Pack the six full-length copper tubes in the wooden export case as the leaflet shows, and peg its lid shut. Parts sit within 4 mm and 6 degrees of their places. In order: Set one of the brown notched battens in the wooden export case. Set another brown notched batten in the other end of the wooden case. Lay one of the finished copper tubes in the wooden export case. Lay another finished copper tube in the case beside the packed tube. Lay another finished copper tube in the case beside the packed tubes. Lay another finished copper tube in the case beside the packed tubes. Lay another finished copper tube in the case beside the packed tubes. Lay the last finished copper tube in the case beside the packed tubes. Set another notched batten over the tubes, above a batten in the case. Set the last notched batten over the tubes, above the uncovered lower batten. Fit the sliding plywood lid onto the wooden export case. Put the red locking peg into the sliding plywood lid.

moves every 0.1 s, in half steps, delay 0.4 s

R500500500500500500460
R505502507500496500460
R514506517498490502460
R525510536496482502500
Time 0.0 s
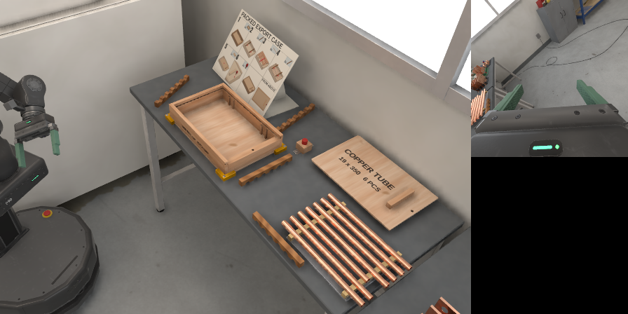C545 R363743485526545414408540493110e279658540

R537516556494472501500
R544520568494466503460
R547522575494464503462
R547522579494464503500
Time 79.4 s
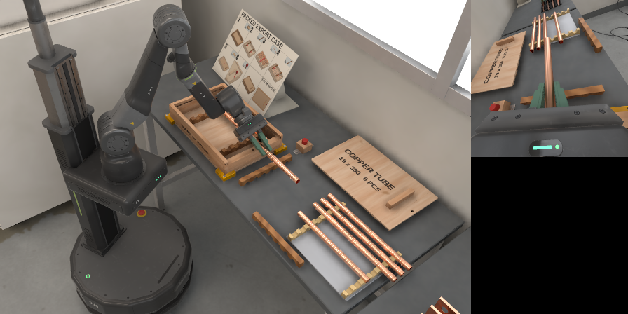C545 R534782541558556441421522443019e456672560

R438496591504502494500
R438496591504500496500
R441496587504500496500
R445498580502500496500
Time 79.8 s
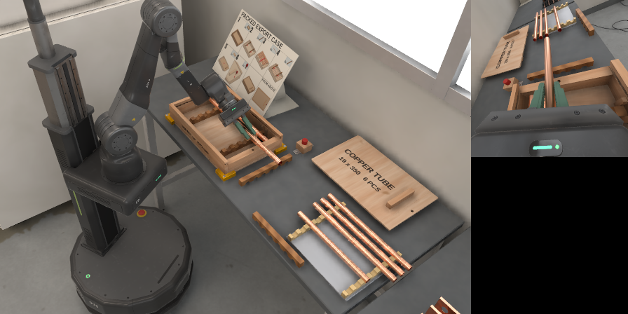C545 R521781561561555443422528444019e447670571

R459498559502500496500
R475500536
R489500515
hold
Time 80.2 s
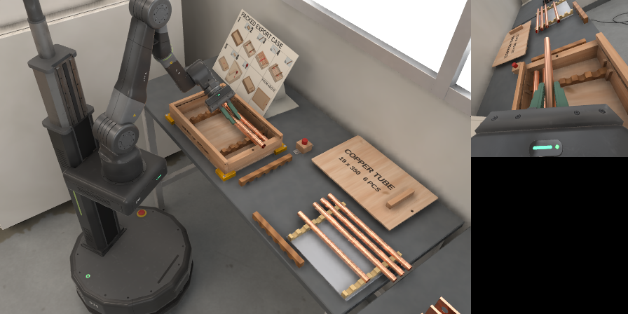C545 R507780580562554444423532445019e437670582

hold
hold
hold
hold
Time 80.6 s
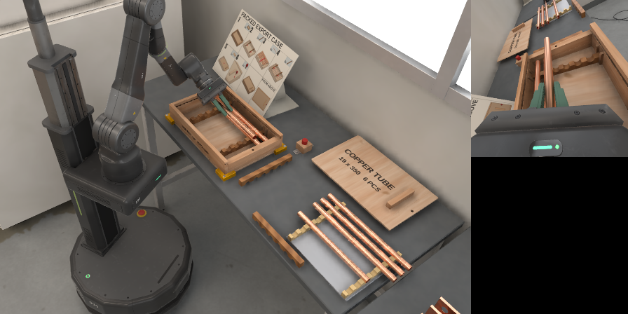C545 R501780589563554444423534445019e433671587

R500500498
R500500496
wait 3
R500512500
R500528500
R498536502
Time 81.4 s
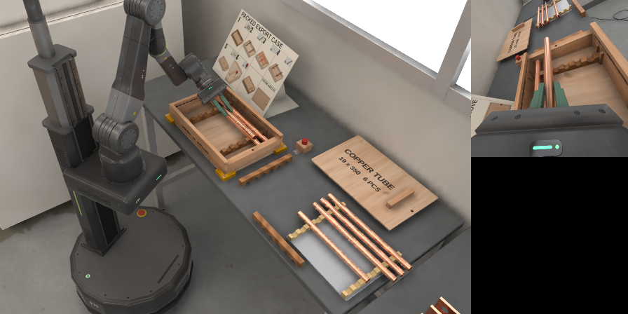C545 R501780589563554444423534446019e433671587

R496540504
R496544502
R498546498
R500540496
R500528496502500500510
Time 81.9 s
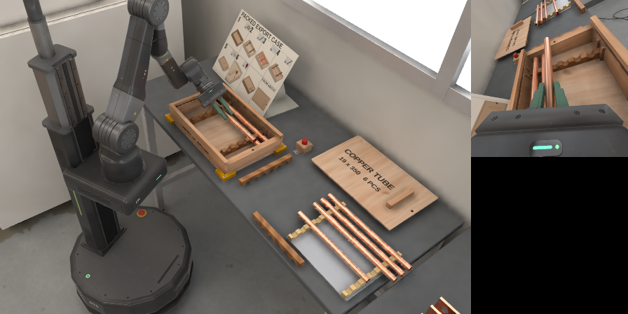C545 R501787590563554444423534446019e437675593

R500514498502500500507
hold
hold
hold
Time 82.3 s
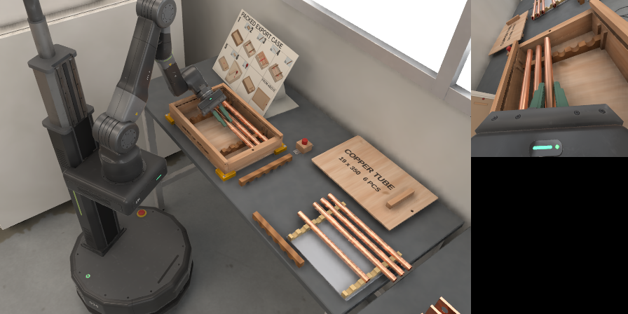C545 R501795590563554444423534446019e441680597

hold
hold
hold
hold
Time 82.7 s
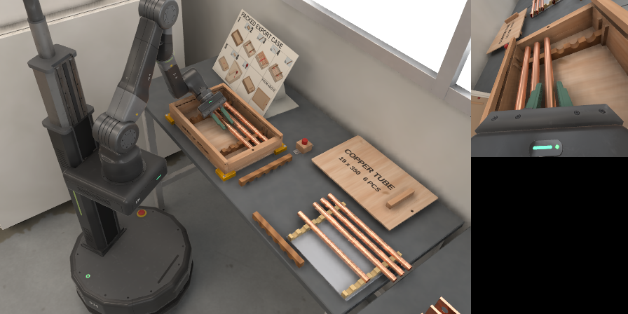C545 R501797590563554445423534446029e442681598

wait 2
R495484494
R493466489
R504444480
R521432466
R541444441498500502500
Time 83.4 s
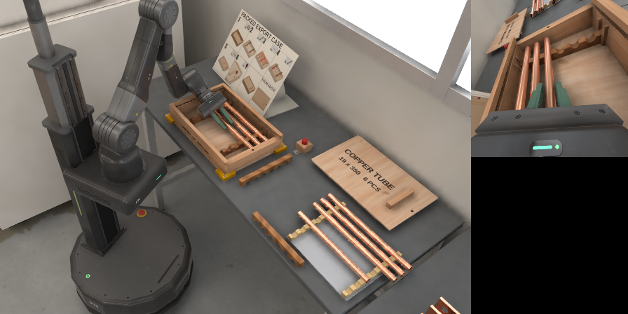C545 R501797590563554445423534446026e442681598

R557464422
R563484413498500502500
R566496411
R566502411498500502500
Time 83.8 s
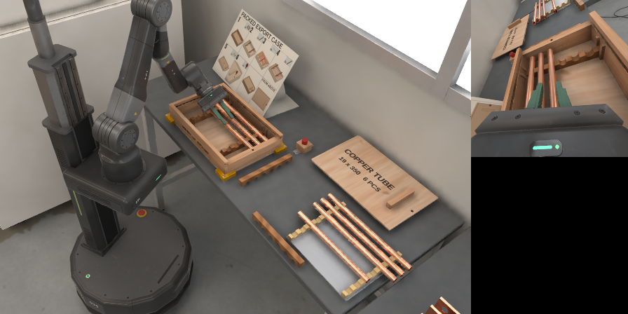C545 R502786586563554445423534446026e437673589

R566504411
R566504411498498502500
R566506411
R564506411
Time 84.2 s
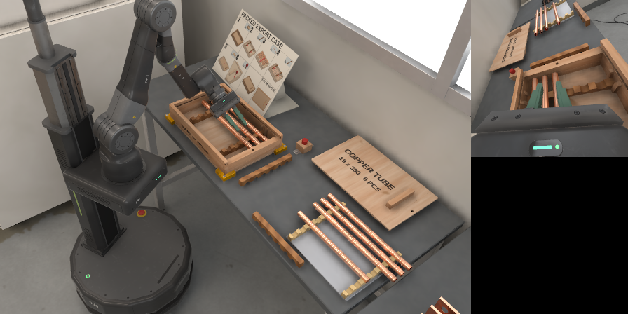C545 R518782566562555444422532445026e446671572

R564504411498500502500
R566504411
R567504413
R565504413498500502500
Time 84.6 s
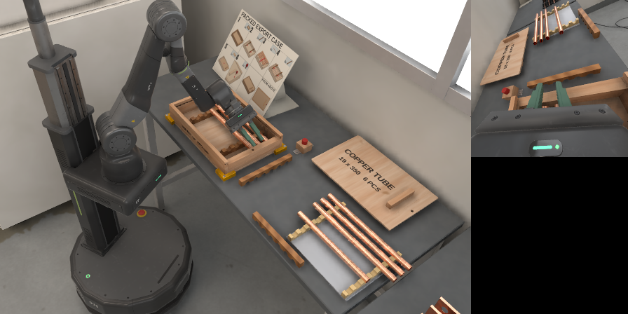C545 R530783549561555443422530445026e453672563

R563504413
R565506413
R566504411500498502500
R566504411
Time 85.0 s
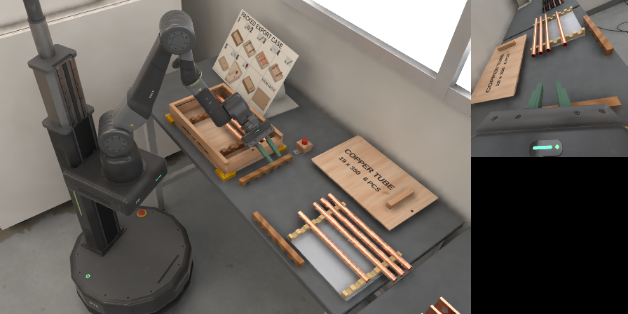C545 R545784529561555443422528444026e462675552

R563504413498500502500
R563504413
R565504415498500500500
R565504413498500502500
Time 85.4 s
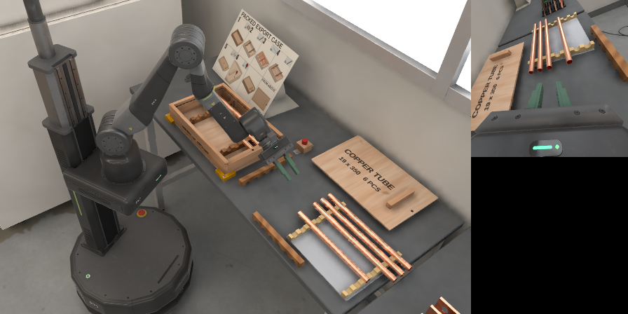C545 R559785510559556442421526444026e470680541

R565504413
R565504413
R565504415498498502500
R563504419
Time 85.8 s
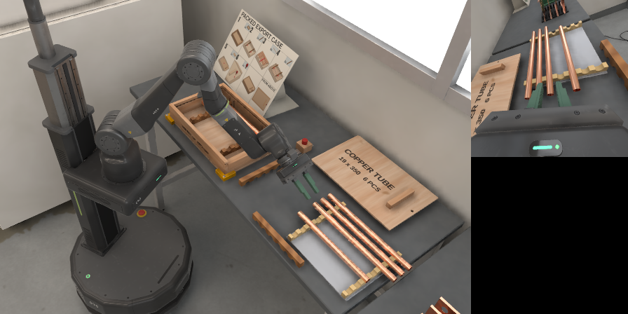C545 R575787488558556441421524444026e479689528

R556504426
R540502447498500500500
R527500468
R513498487
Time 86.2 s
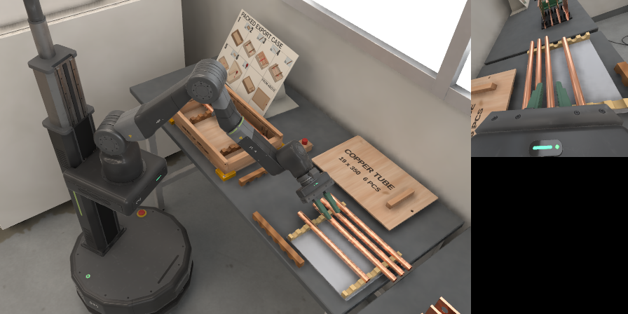C545 R589788469558557441421521443026e487700520

hold
hold
hold
R498500502
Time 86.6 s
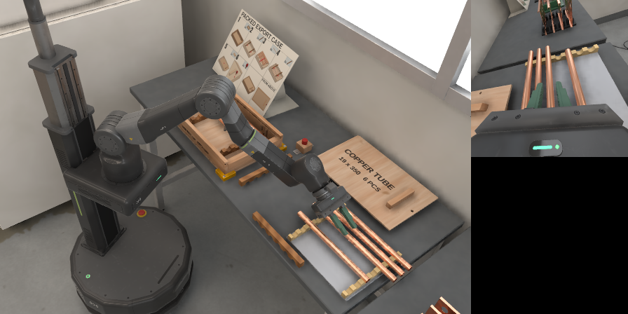C545 R597788459557557441421520443026e490706517

hold
R500504500
R502514500
R506522499
R508526497500502500500
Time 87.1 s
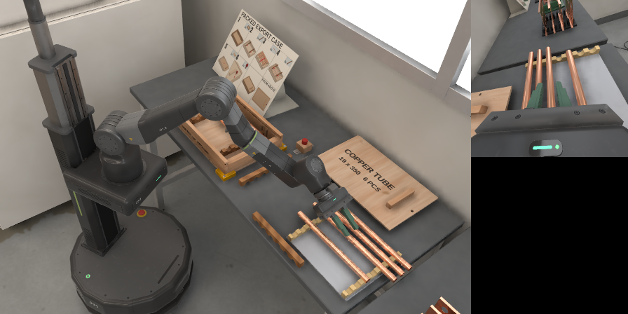C545 R598788458557556441421521443026e491707517

R508526497
R508528497
R508524497
R504520496
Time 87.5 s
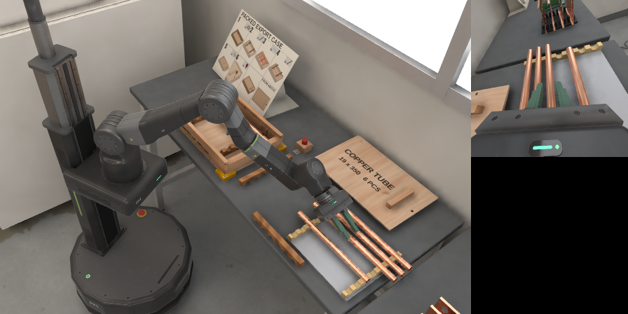C545 R599793458557556440420521443026e493710516

R502512498
hold
hold
R498498500500500500475
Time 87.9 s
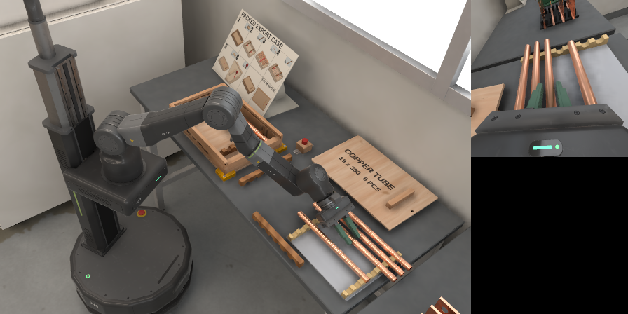C545 R601798457557556440420520444026e495714516

hold
hold
hold
hold
hold
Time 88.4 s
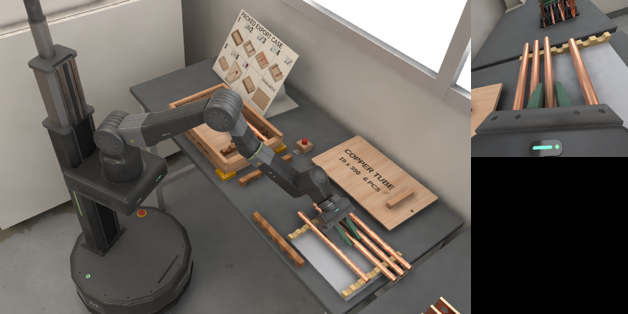C545 R601799457557556440420521444026e496716515

hold
hold
R496496502
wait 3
R498480502
R496462506
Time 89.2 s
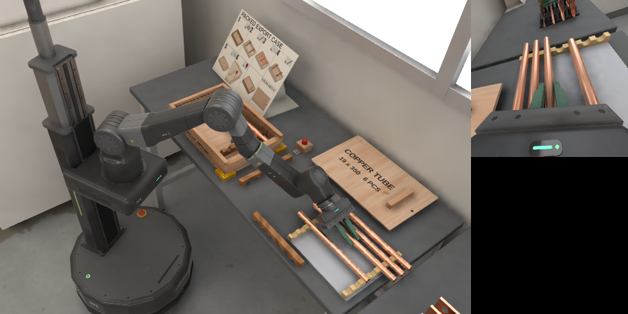C545 R601799457557556440420520444019e496716515

R478446522
R458440543500500498500
R443450563
R431472577502500498500
R429486584
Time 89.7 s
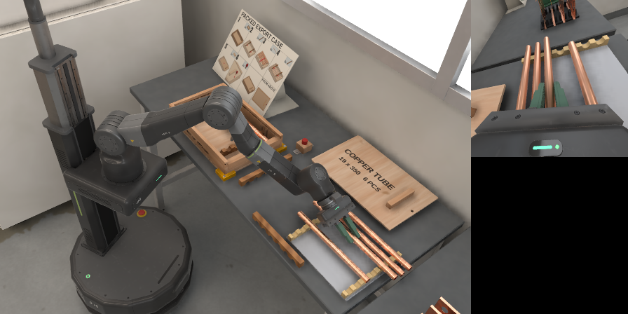C545 R601796458557556440420520443019e495713516

R427492584502500498500
R427496584502500498500
R425496584502500498500
R425496586502500498500
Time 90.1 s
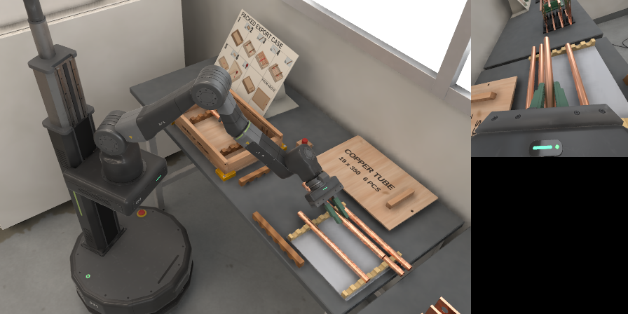C545 R590786470558556440420522443019e486698522

R425496584502500498500
R427496584502500498500
R427496584502500498500
R427496584502500498500
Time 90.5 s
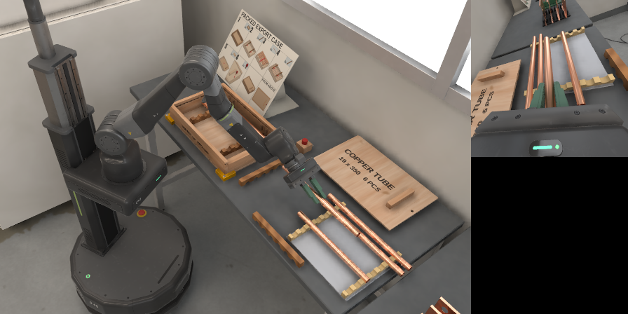C545 R573784491559555441421524444019e475685532

R425496584502500498500
R425496584502500498500
R427496584502500498500
R427496584502500498500
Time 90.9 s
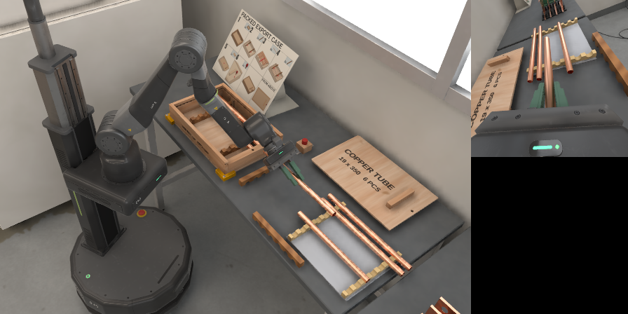C545 R559784507560555442421526444019e469679539

R427496584
R427496584502500498500
R425496584
R425494584502502498500
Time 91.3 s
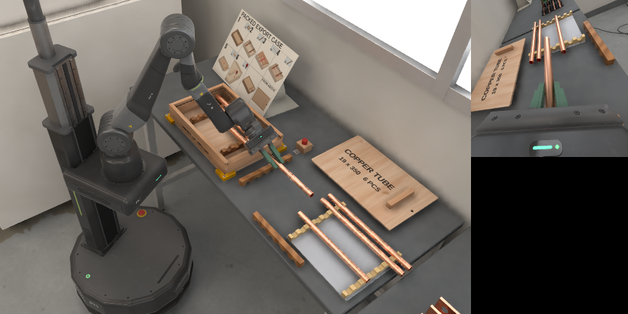C545 R544783526561555443422528444019e461674549

R427496584502502498500
R427496584502500498500
R427496584500500498500
R427496584500500498500
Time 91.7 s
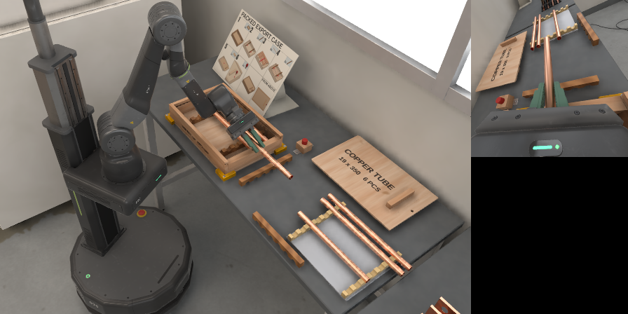C545 R526782547562555444423530444019e449670563

R427496582502500498500
R431496579
R438498573502500498500
R453498554
